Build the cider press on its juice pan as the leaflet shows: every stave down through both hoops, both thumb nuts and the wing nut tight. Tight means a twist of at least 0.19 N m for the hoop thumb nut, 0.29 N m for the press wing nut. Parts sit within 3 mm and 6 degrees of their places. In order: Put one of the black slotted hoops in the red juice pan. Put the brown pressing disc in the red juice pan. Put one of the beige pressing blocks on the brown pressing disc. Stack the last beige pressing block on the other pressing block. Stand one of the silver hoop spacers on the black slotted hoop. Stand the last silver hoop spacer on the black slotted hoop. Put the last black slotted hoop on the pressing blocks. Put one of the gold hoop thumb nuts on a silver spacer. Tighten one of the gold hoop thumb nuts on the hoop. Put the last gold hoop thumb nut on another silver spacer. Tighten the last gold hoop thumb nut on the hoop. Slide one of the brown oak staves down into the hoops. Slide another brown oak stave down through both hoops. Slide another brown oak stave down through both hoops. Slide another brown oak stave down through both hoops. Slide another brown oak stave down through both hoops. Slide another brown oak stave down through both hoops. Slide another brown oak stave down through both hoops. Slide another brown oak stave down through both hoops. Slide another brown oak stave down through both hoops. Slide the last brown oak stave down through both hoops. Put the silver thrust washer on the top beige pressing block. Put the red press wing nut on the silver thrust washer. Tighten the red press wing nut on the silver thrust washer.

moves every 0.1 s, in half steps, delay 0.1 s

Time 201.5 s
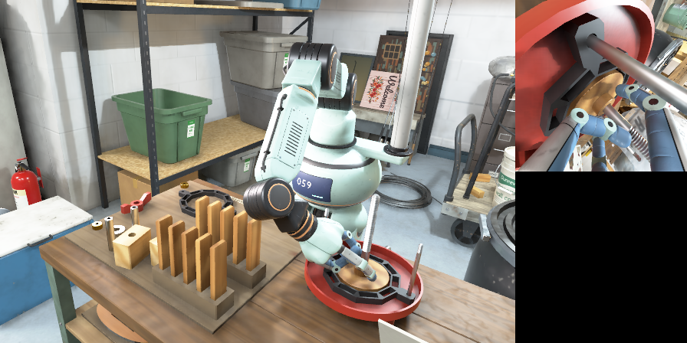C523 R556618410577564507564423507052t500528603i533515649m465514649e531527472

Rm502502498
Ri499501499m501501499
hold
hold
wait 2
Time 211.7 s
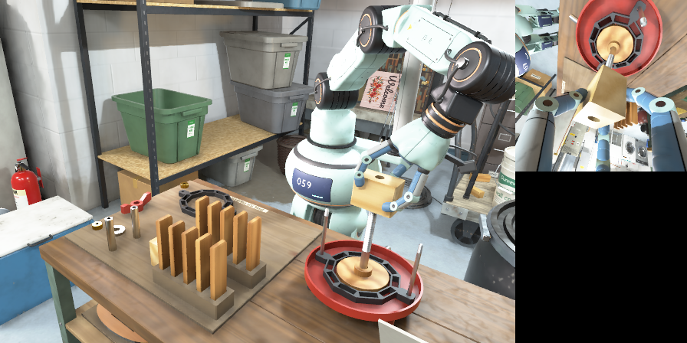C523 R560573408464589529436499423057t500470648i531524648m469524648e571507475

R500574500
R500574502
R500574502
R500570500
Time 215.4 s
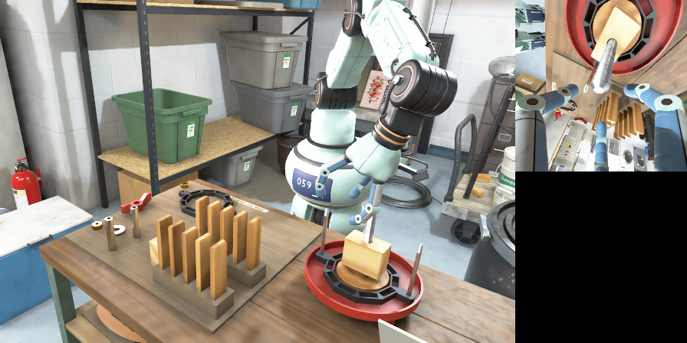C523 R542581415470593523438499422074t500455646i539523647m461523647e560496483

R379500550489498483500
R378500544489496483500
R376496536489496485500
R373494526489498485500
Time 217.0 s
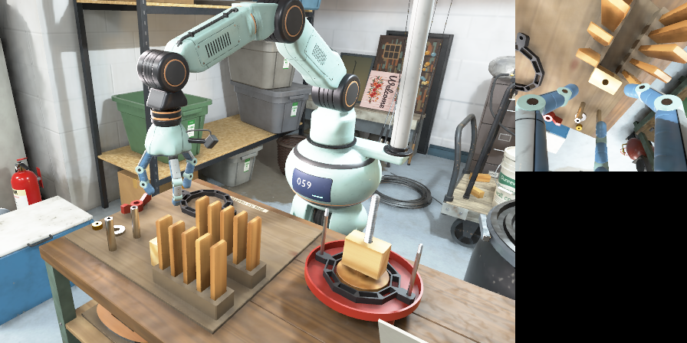C523 R456589433500600500443500418074t500455646i539523647m461523647e512504496

hold
R500522498t500505500i496497500m504497500
R500546496t500508499i490494498m510494498
R500556498t500503500i497498500m503498500
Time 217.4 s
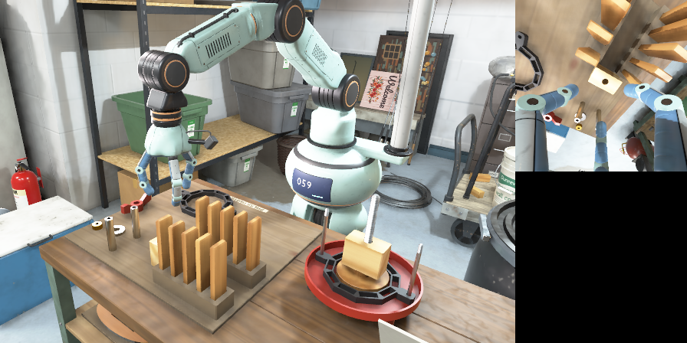C523 R456590433500600500443499418073t500456646i539522647m462522647e512505496

R500554500t500510498i488493497m512493497
R500554500500500500500t500499501i502501501m497501501
R502556500
R502556500t500495501
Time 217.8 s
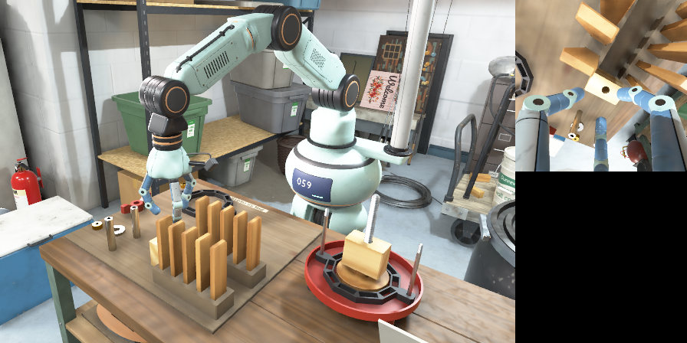C523 R456604433500600500443500418056t500463646i531518646m469518646e509511493

R500556500
R500550500
R500540500
R500522500
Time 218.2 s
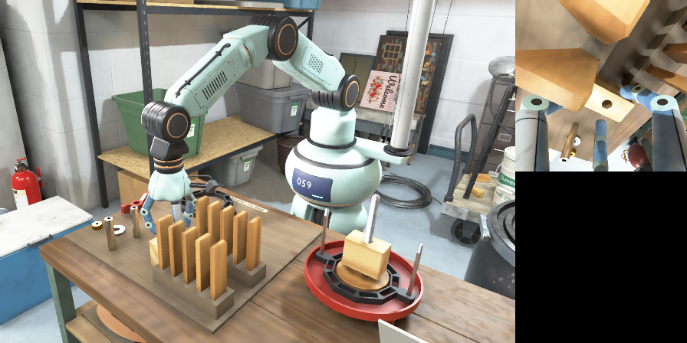C523 R456615433500600500443500418064t500460647i534520647m465520647e508515492

hold
hold
R500500500
Rt500506500i492495500m509495500
Ri489494500m512494500
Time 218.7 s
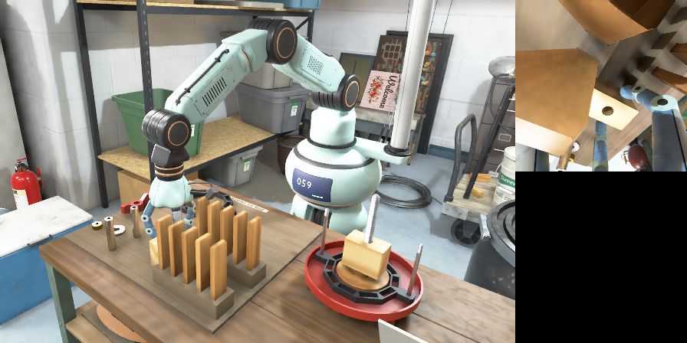C523 R456618433500600500443500418064t500460647i534520647m465520647e508516491

Rt500505500i489494500m512493500
Ri492495500m512494499
Rt500503499i488493498m514493497
Rt500505500i486494498
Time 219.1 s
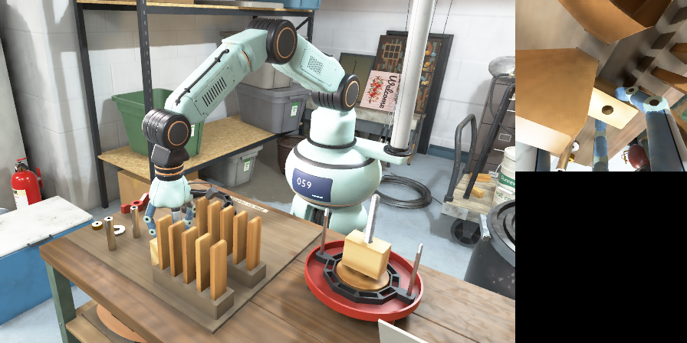C523 R456617433500600500443500418050t500464647i528515648m472515649e508516491

Rt500507499i486495497
Rt500510498
Rt500511497
Rt500512496
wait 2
R498480500
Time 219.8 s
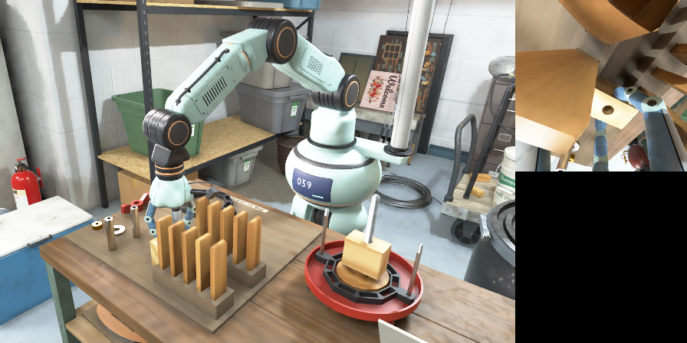C523 R456617433500600500443500418048t500466647i527515649m472515649e508516491

R498452500
R500420500
R500396500
R500382498
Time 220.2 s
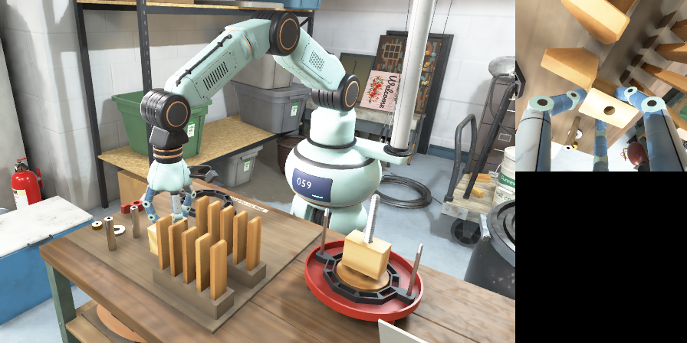C523 R456601433500600500443499418047t500468646i527515649m472515649e510508494

R502382498
R510382496502496500500
R522382493502490500500
R549396486500476498500
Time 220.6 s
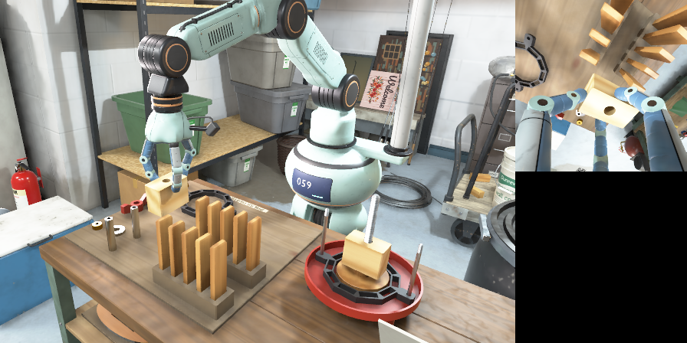C523 R459575432499600500446500416047t500469646i527515649m472515649e515500498

R577416480500464498500
R597446475500454500500
R610468471500448500500
R616482470500444498500
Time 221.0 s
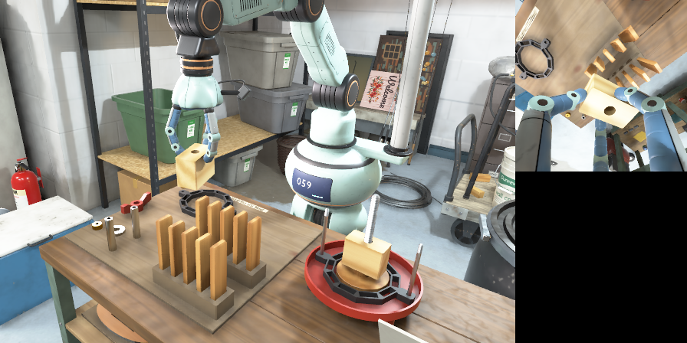C523 R476563428499600500471499404047t500469646i527515649m472515649e523492499

R618486470500444498500
R618486472500444500500
R615482474500444500500
R615480474502446498500
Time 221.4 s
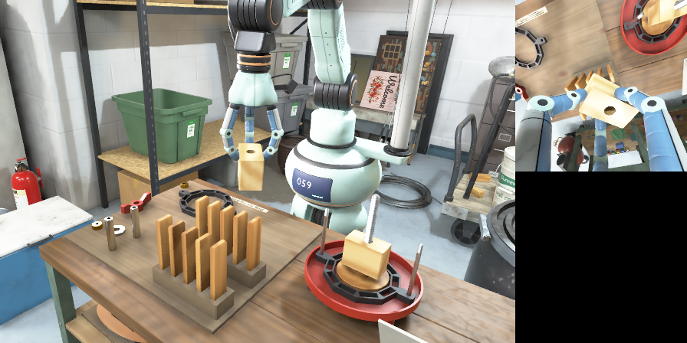C523 R505559422499600500520500402047t500469646i527515649m472515649e539483501

R615478474502446498500
R615474474500446498500
R615472476500446498500
R611480477500450498500
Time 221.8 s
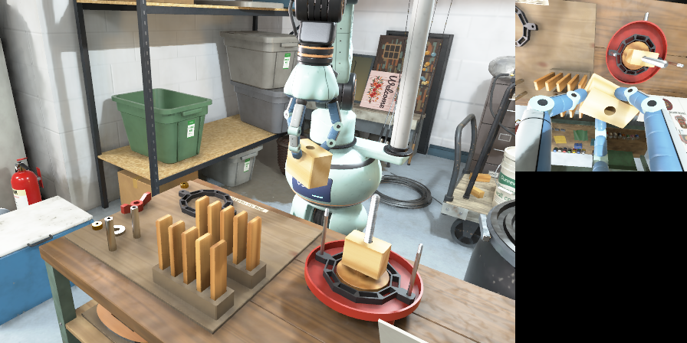C523 R528554417499600500553501415047t500469646i527515649m472515649e547481501

R605492477500458498500
R591508480500470498500
R573522486500482498500
R553528491498490498500
